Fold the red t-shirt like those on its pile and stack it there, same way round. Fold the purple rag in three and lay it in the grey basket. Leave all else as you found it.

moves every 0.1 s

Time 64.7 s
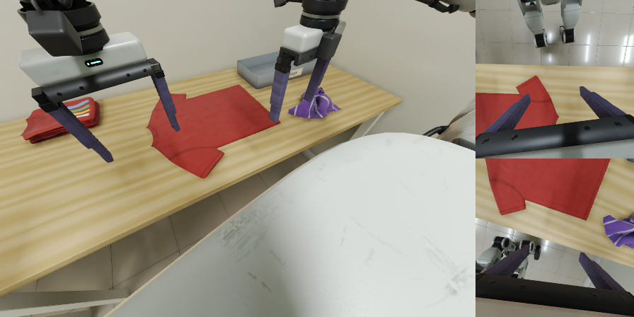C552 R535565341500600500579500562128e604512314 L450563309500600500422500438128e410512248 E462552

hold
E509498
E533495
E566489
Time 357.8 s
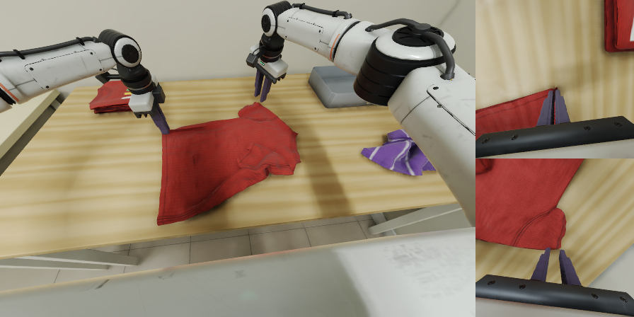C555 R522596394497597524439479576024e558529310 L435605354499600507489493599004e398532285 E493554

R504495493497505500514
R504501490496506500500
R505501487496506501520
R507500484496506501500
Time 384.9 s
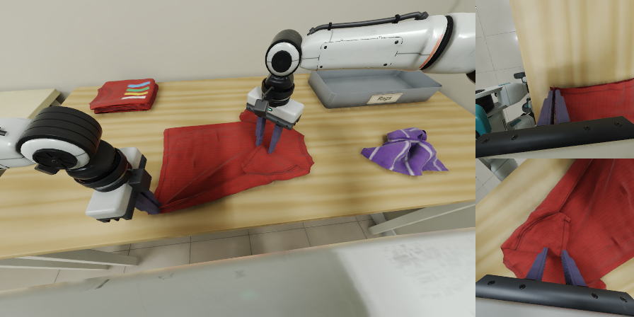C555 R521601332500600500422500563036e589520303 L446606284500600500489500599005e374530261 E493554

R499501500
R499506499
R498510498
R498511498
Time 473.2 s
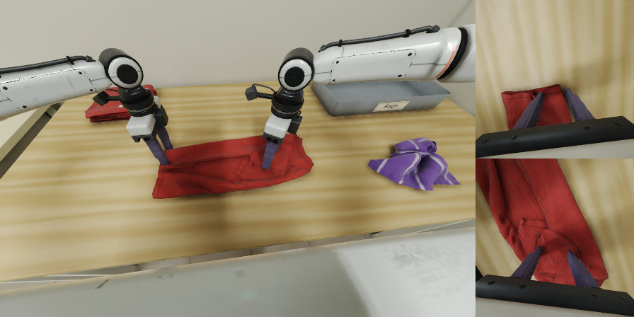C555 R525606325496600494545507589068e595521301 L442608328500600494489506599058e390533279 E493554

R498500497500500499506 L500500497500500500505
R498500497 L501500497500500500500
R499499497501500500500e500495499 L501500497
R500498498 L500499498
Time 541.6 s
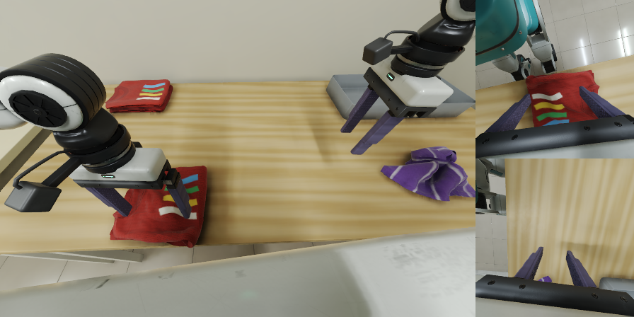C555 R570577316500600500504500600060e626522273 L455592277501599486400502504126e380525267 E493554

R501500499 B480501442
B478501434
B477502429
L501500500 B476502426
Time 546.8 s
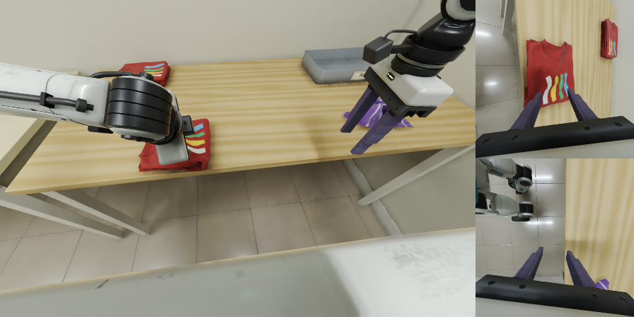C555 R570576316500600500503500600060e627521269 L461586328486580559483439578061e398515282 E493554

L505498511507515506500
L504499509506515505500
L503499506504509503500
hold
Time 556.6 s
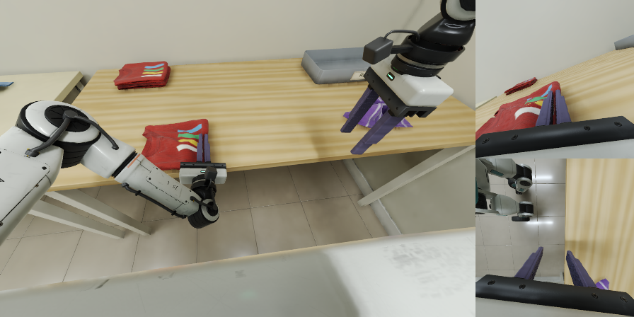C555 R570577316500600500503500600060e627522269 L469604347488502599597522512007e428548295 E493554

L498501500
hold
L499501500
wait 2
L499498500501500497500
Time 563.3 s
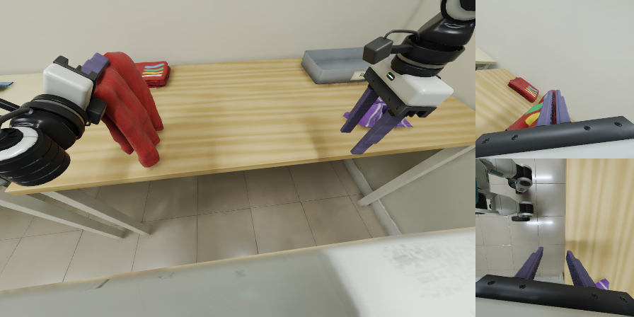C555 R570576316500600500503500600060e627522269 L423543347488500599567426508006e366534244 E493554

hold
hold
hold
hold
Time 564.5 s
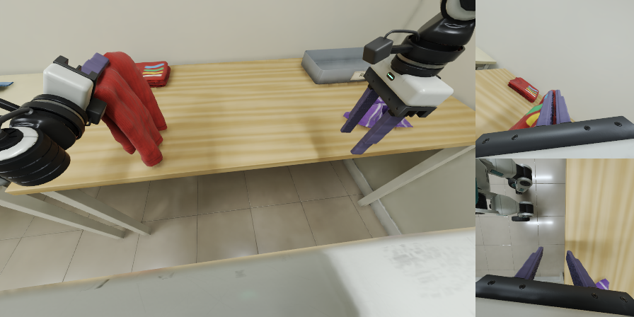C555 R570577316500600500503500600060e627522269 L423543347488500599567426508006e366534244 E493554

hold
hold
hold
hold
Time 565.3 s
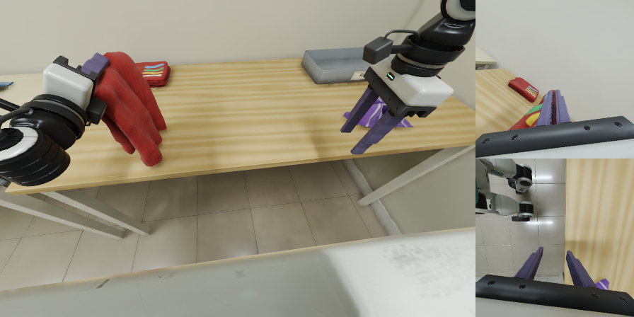C555 R570577316500600500503500600060e627522269 L423543347488500599567426508006e366534244 E493554

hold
B505500500
B516500500
B530500500
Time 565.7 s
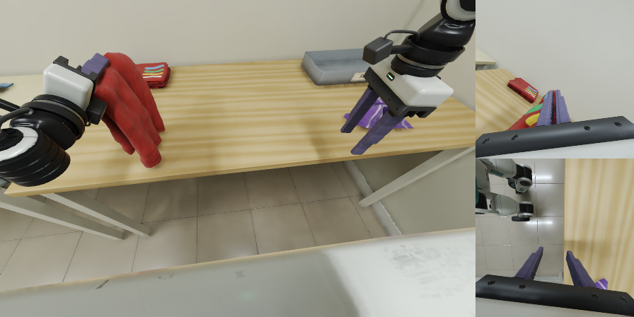C554 R570576317500600500503500600060e627522270 L423543348488499599567426508006e366534245 E493554

B542500500
B551500500
B558500500
B562500499
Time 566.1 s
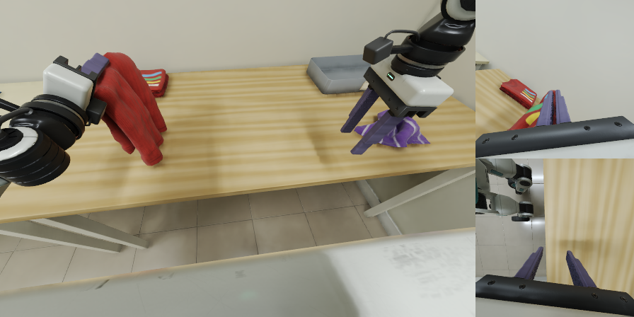C554 R570576316500600500503500600060e627522269 L423543348488500599567426508006e366534244 E493554

B562500499
B559500500
B553500500
B545500500
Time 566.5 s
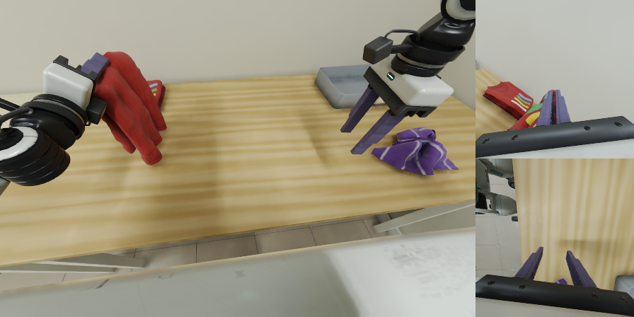C555 R570577316500600500503500600060e627521269 L423543347488500599567426508006e366534244 E493554

B534500500
B522500500
B509500500
hold
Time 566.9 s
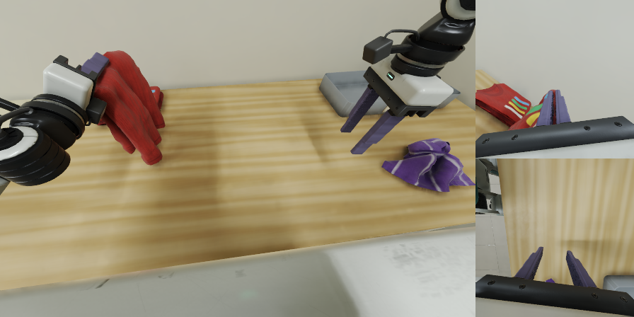C555 R570577316500600500503500600060e627521269 L423543347488500599567426508006e366534244 E493554

hold
L491496506500500502500 B501500500
L482493513500500504500
L479492515500500504500
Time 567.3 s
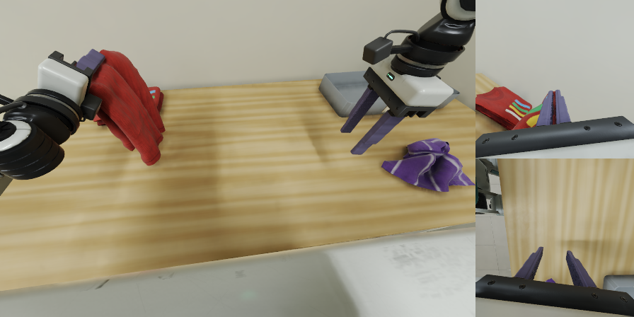C555 R570577316500600500503500600060e627521269 L419541350488499599569428508006e365533241 E493554

L479492513500500504500
L479492513500500505500
L479493514500500505500
L480494514500500504500
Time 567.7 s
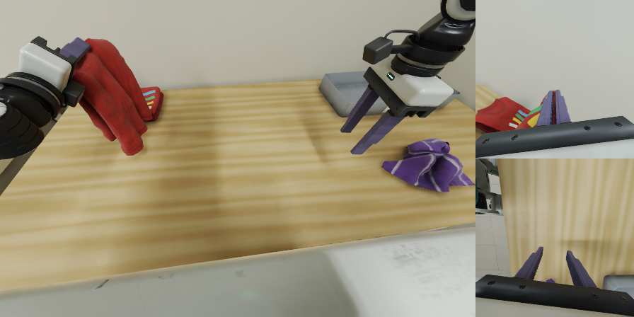C555 R570577316500600500503500600060e627521269 L410538357488499599574433508006e364532238 E493554

L480494513500500504500
L480496513500500504500
L480498513500500505500
L480499514499499507500
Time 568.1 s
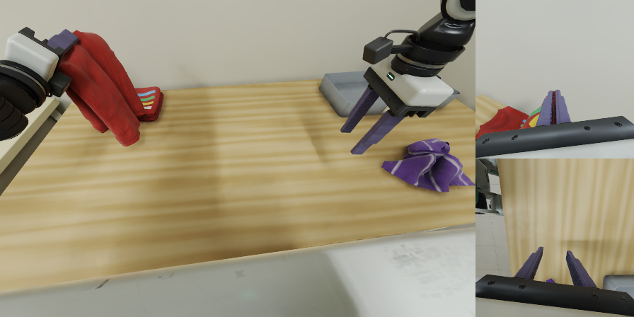C555 R570576316500600500503500600060e627522269 L401536363488498599578438508006e364532236 E493554

L480499514499499508500
L481499513499500508500
L481500513499500509500
L480500513500500509500
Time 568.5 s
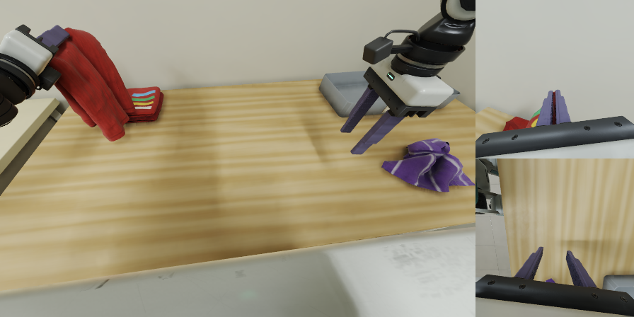C555 R570576316500600500503500600060e627522269 L392536369488498599585449509006e364532236 E493554

L481500514500500509490
L481500514499499509500
L481500513499499509500e502495506
L480500513499499509500
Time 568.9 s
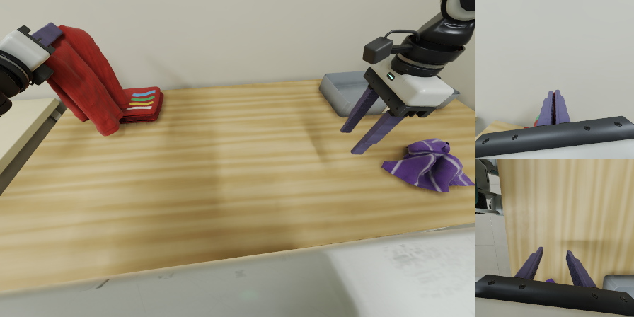C555 R570577316500600500503500600060e627522269 L384536375488497599592461510005e364531239 E493554

L480500513499500508500
L481501513499500508500
L481500513499499509500
L481500513499499509500
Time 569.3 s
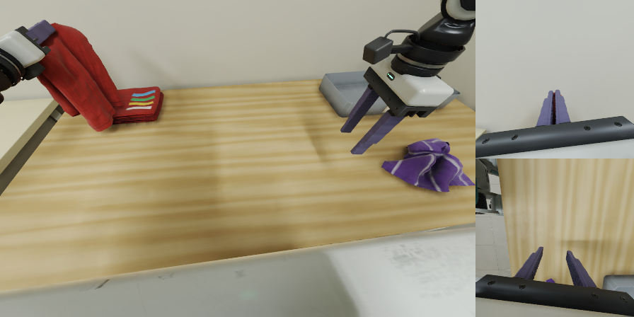C555 R570576316500600500503500600060e627521269 L375536381487496599596473511005e365531242 E493554

L481501513500500509500
L481501513500500509500
L481500513499499509500
L481500513499499509500
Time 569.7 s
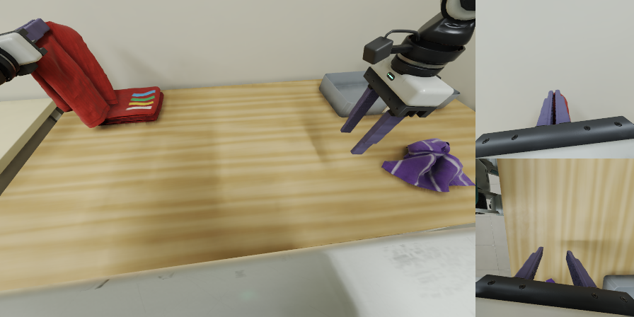C555 R570576316500600500503500600060e627521269 L367537387488496599598487512005e367532246 E493554

L481500513499500509500
L481501514499500509500
L482501513500499509500
L482501513500499509500
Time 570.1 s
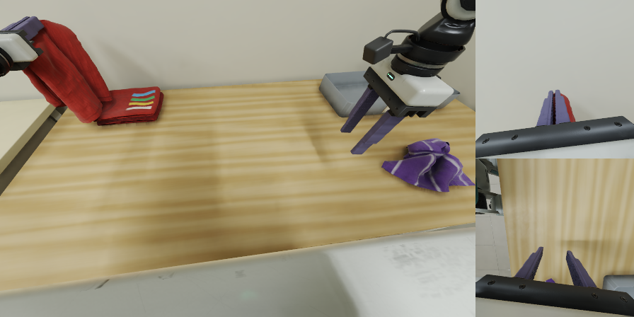C555 R570576316500600500503500600060e627521269 L358537393488495599599501512005e369535251 E493554

L483501512500499508500
L488502507499499505500
hold
hold
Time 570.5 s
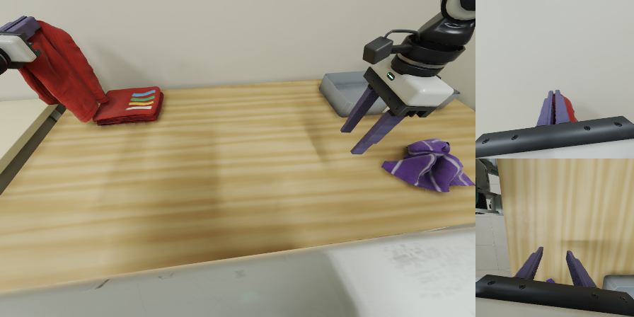C555 R570576316500600500503500600060e627521269 L353538396487495599599509513005e371539255 E493554

hold
hold
hold
L500499500
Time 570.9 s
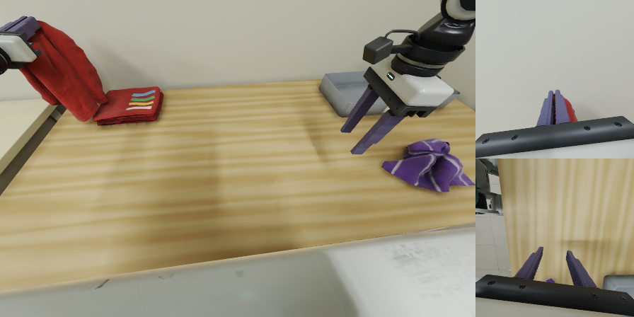C555 R570576316500600500503500600060e627521269 L354537396487495599599509513005e371539255 E493554

L500498500
hold
hold
hold
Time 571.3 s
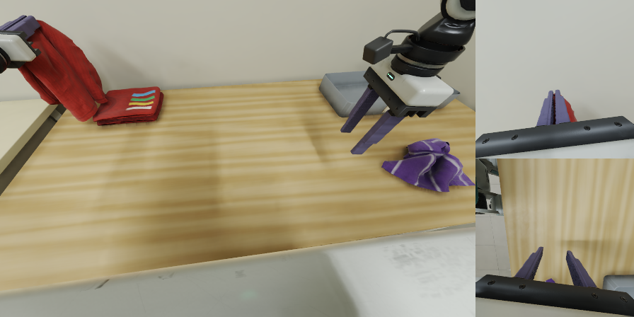C555 R570576316500600500503500600060e627521269 L354537396487495599599508513005e371538255 E493554

E507494
E528475
E556450
E575433
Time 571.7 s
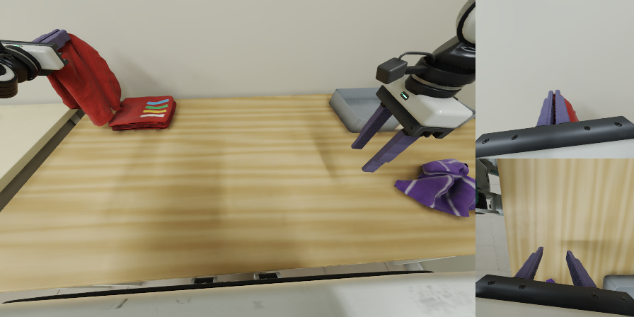C551 R575578311500600500510500600060e629523260 L364538404494495600599508507005e373539262 E497551

E574434
E552454
hold
hold
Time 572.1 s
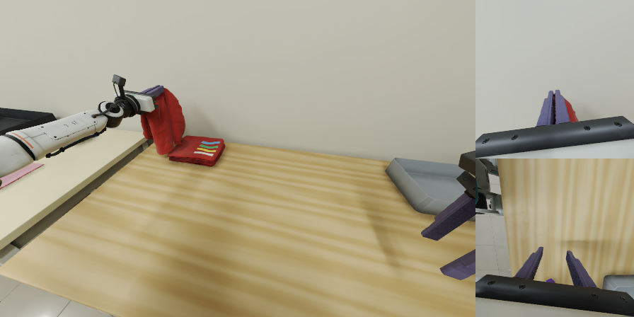C536 R595583283500600500538500592060e632528219 L420544433523495597597508478005e387545295 E514536

hold
hold
hold
hold
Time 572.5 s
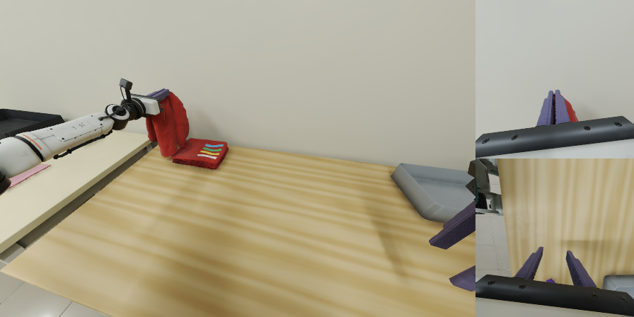C536 R596583282500600500539500592060e632528217 L423544434524495597597508477005e388545296 E514536

hold
hold
hold
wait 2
L499493497500501495500
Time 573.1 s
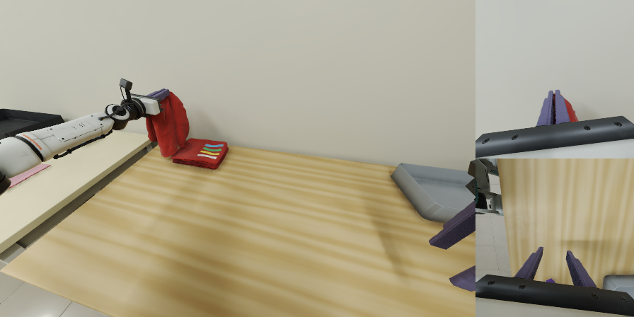C536 R596583282500600500539500592060e632528217 L423544434524495597597508477005e388545296 E514536

L498485494499501489500
L498483492498501487500
L498484491498501488500
L498489489499501488500
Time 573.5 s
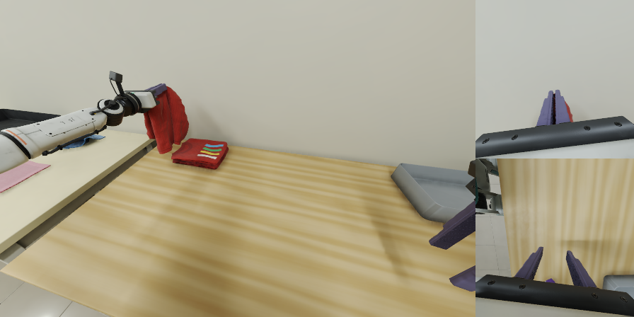C536 R596583282500600500539500592060e632528217 L422537431524493597596491475005e385542293 E514536

L497492488499501488500
L497495485499501490500
L497498482499501493500
L498500477500501495500
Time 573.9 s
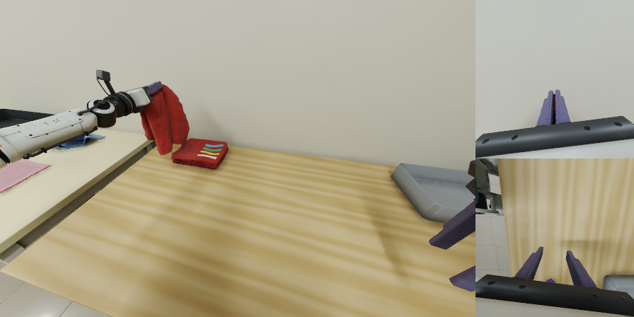C536 R596583282500600500539500592060e632528217 L421535424524491597594476474005e380541288 E514536

L499501473500501496500
L499501469500501495500
L499500467500501495500
L500501464499501496500
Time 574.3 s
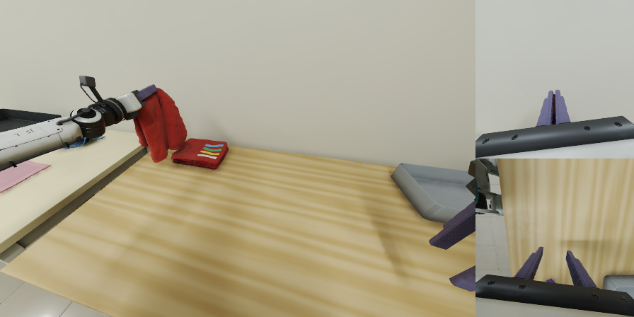C536 R596583282500600500539500592060e632528217 L420536411524489596592470473005e373541278 E514536

L500501462499501496500
L501502461500501495500
L501503461500501495500
L501502461500501495500
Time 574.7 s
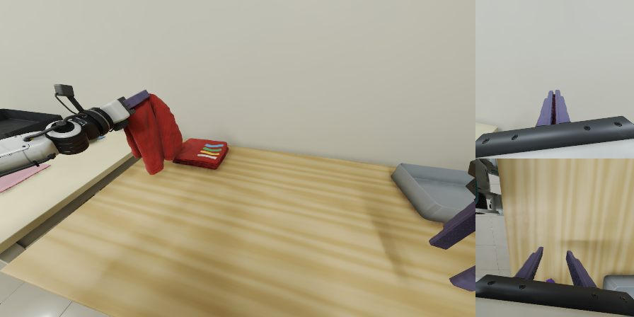C536 R596583282500600500539500592060e632528217 L420537394524488596589463473005e366542264 E514536

L501502461500501496500
L501503463500501496500e493502469
Re500502501 L502503466500501495500e494504471
L502504470500501495500e497504473
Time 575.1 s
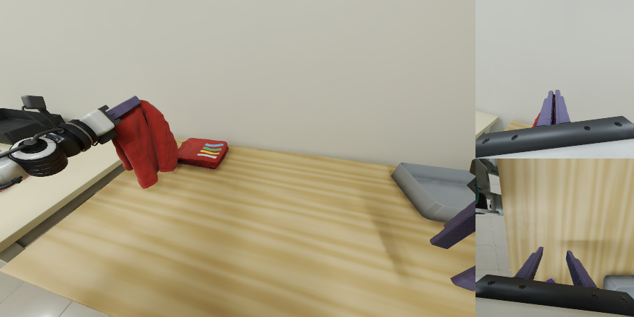C536 R596583282500600500539500592060e632528217 L420538377524487596586457472005e363542250 E514536

L502503473500501495500
L502505477499501495500
L502505481499500496500
L502507485499500499500
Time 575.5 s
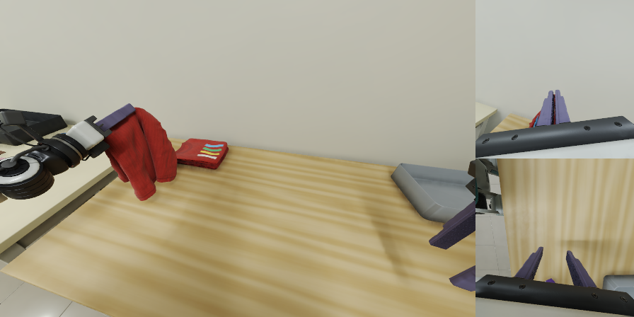C536 R596583282500600500539500592060e632529217 L421540367524486596583451472005e362543241 E514536

L501509488500500502500
L501512491500500504500
L501514492499500504500
L502515493499500504500
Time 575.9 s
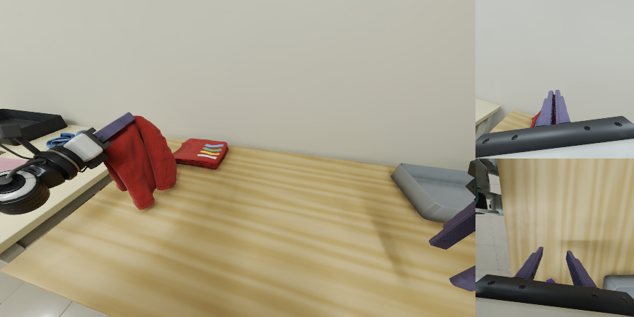C536 R596583282500600500539500592060e632529217 L422545362524488596585455473005e362543237 E514536

L504515495499500504500
L506514497499500504500
L508514498499501505500
L510514498499501505500
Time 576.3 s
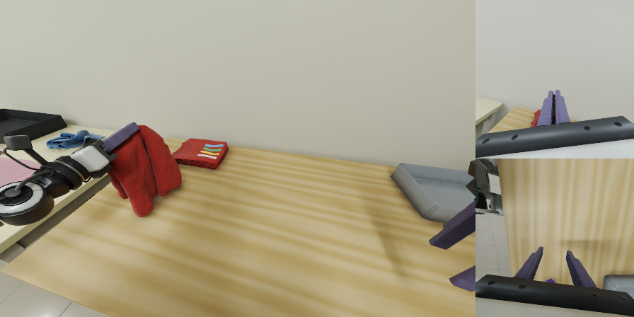C536 R596583282500600500539500592060e632529217 L424552360526491596588461473005e362543237 E514536

L511513497499501505500
L514514497499501506500
L516514496498501506500
L518514496498502505500
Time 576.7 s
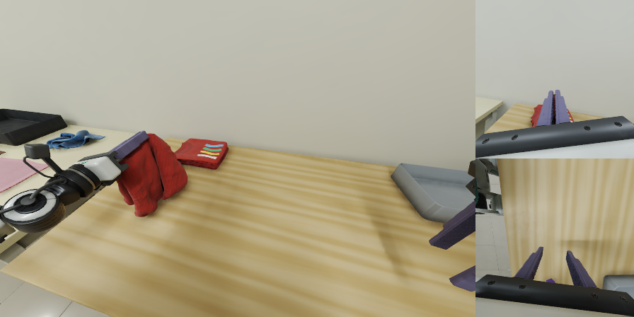C536 R596583282500600500539500592060e632529217 L430558359528495596590468472005e362542241 E514536

L519514495499502505500
L521514495499502506500
L522514495499501506500
L524514494499501505500
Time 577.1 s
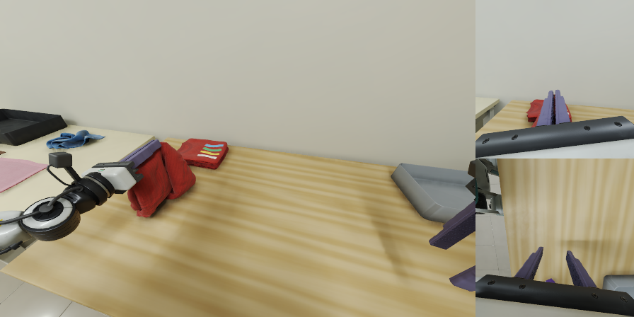C536 R596583282500600500539500592060e632529217 L438563357530498595592474471005e362542248 E514536

L526515494499501505500
L527514494499501506500
L528514493499502506500
L530515492498502505500
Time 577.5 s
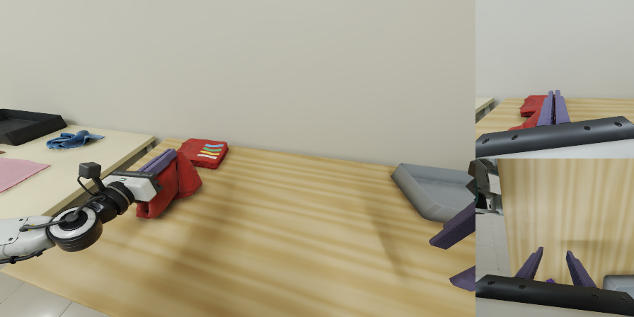C536 R596583282500600500539500592060e632529217 L451570354532502595593482469005e365543260 E514536

L529514493499501505500
L518508496
L506502498
hold
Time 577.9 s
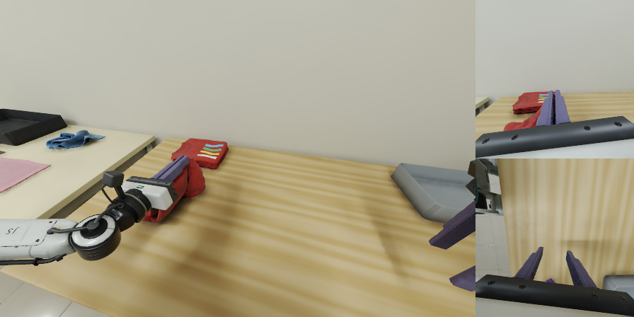C536 R596583282500600500539500592060e632529217 L459574352532505595594486469005e369546270 E514536

hold
hold
L500500500
E494508
E480529
